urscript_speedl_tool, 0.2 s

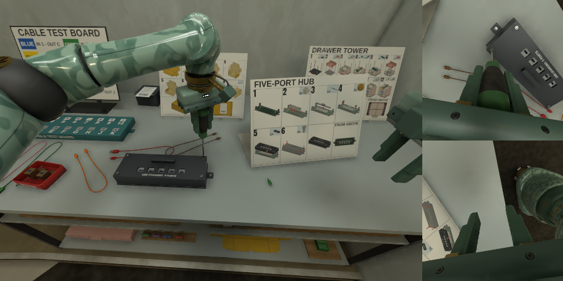R 335 234 186, 0 100 0, -5 0 -100, 38. L -25 278 362, -1 100 1, -87 0 -50, 29. Base. Camera 466, 0 68 74, 100 0 0

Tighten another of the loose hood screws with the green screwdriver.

speedl(in_tool([0.000, 0.000, 0.000, 0.00, 0.00, 0.00]), a=5) # right
rq_move(166) # right
speedl(in_tool([-0.003, 0.004, 0.005, -0.01, -0.01, 1.83]), a=5) # left
rq_move(211) # left
set_base([0.000, 0.000, 0.00])
